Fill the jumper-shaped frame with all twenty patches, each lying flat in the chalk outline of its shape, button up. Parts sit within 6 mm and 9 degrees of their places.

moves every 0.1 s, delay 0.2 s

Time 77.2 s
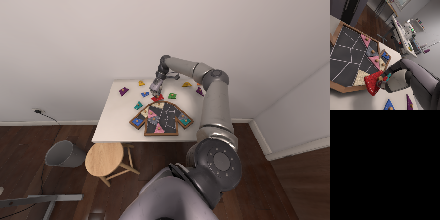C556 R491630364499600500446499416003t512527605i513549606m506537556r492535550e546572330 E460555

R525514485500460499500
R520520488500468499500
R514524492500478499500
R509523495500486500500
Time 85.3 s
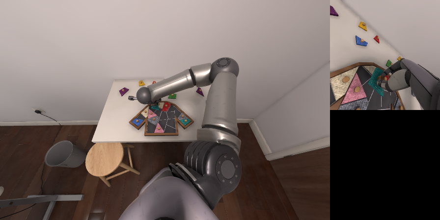C556 R487632350500600499549501587003t512529604i513551605m505538556r492535550e545559328 E460555

R505522497500513500500
R502516498
hold
hold
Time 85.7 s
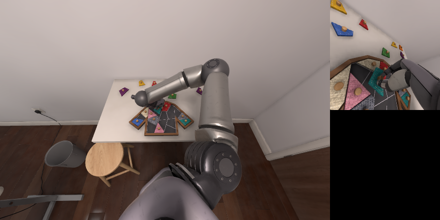C556 R490639349500600499568500573003t512529604i513551605m505538556r492535550e541562330 E460555

hold
hold
R498502499500502500500
R497504498501503500500
R497505498
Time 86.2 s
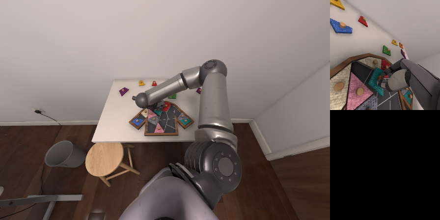C556 R490641349500600499569501572003t512529604i513551605m505538556r492535550e540562330 E460555

R498505498
R500504499
R500504499
R500505499
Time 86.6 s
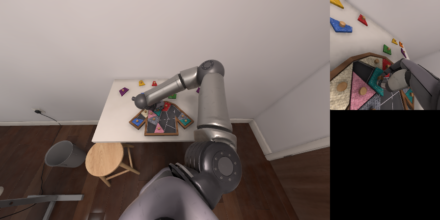C556 R490643349500600500571500571003t512529604i513551605m505538556r492535550e539563331 E460555

R500505499
hold
hold
R499500499
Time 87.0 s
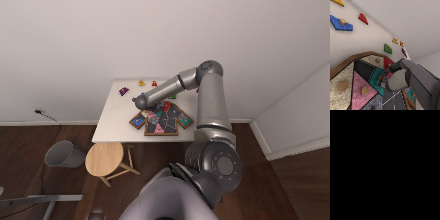C556 R490645349500600500571500571003t512529604i513551605m505538556r492535550e538563331 E460555

Rt502506498
hold
hold
R500499500t500503499i500497499
R500498500t499500500i500501500
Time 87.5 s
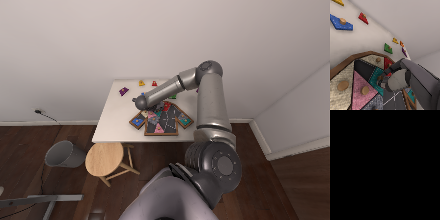C556 R490645349500600500571500571003t513529604i513551605m505538556r492535550e538563331 E460555

R500495499t500499500i500502500
R499491499t500497500i500503500
R498485500t500496500i500504500
R497481503t500492500i500507500m500500502r500500501
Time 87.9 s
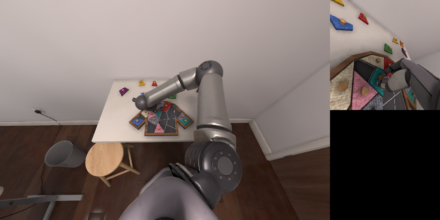C556 R490644349500600500571500571005t512528604i513553605m505538556r492535550e538563331 E460555

R492480512500501499500t500492500m500499503r500499503
R485481523m500499504r500499504e490496501
R477484535500502500500m500499504r500499504
R471488543500502500500m500500503
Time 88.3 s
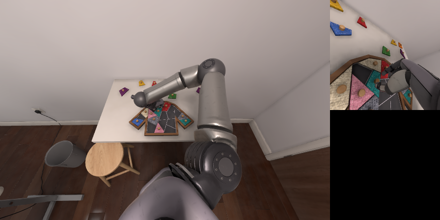C556 R487637352500600500571500570017t512519604i513560605m505537559r492534552e538560330 E460555

R467492549500502500500m500500502
R465496552500502500500r500500501
R465500552m500500501e454513500
R467503550501502501500e453518498
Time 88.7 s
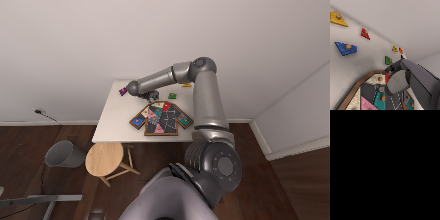C556 R479635366501600500573500569018t512518604i513561605m505536561r492534555e526561331 E460555

R471508543e455522496
R476511536e459523494
R482514525501501500500e466524493
R489514516
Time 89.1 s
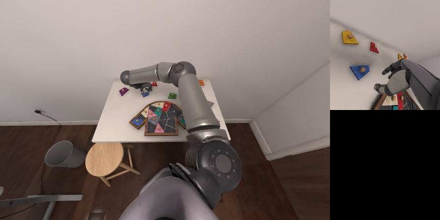C556 R468636382500600499574500567018t512518604i513561605m505536562r492534555e511567330 E460555

R494510508
hold
hold
hold
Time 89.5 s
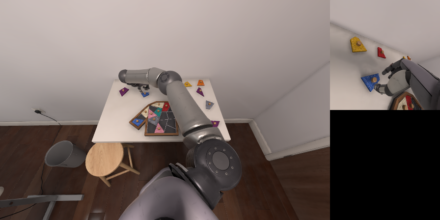C556 R464641388500600500575500566018t512518604i513561605m505536562r492534555e504573328 E460555

hold
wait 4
R500508498t500505500i499495500
R500516498
R500517498t500505500i500494500
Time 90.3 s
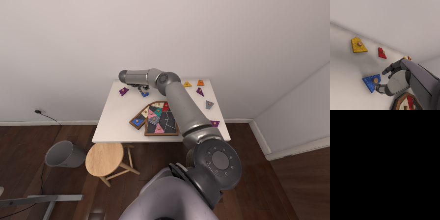C556 R464642388500600500575500567017t512519604i513560605m505536562r492534555e504573328 E460555

R500513499t500504500i500494500
Rt500504500i501494500
Rt500504500i501494500
Rt500504500i501494500
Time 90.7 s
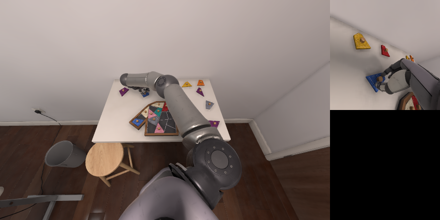C556 R464647388500600500575500567006t513525604i513552606m505536562r492534555e503576328 E460555

R500499498t500504500
R500492498t500503499i500495498
R501483498500499500500t501505498i501493497m500500498r500500498
R506471495500496500500m500500497
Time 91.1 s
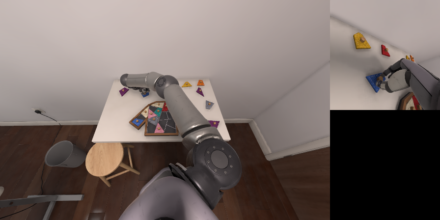C556 R465646388500600500575500567004t513526605i513549606m505536562r492534555e503575328 E460555

R514465489500492500500t501509498i501493498r500500497
R528465480500484500500t500508498m500500497e560465510
R541471472500476500500
R550480465500470500500i501492498m500500497r500500498
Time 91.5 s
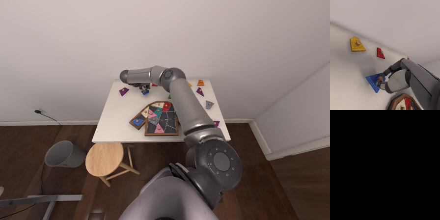C556 R471635385500600500566500575003t513527604i513549606m505537559r492534552e513566330 E460555

R555489459500466500500
R556495456499465500500e599503481
R556499455499464500500e601521470
R554504456499465500500r500501499
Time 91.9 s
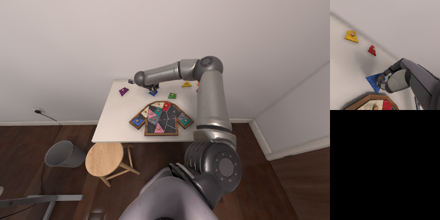C556 R489631372500600501533499594003t512527604i513549606m505537556r492534551e545559329 E460555

R551509459499467500500
R542514464499472500500
R534518471500478500500
R524521480500485500500
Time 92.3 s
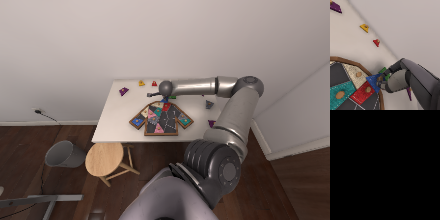C556 R504633361500600500500500600003t512527604i513549606m505537556r492535550e575575313 E460555

R515520488500490500500
R507514494
hold
R500503499
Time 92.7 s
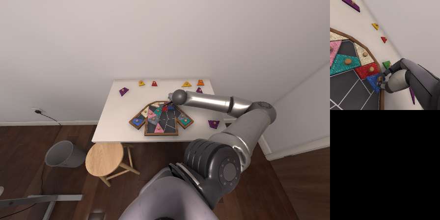C556 R511640356500600500485500599003t512527604i513549606m505537556r492535550e584585302 E460555

R500501500
R500500500
hold
hold
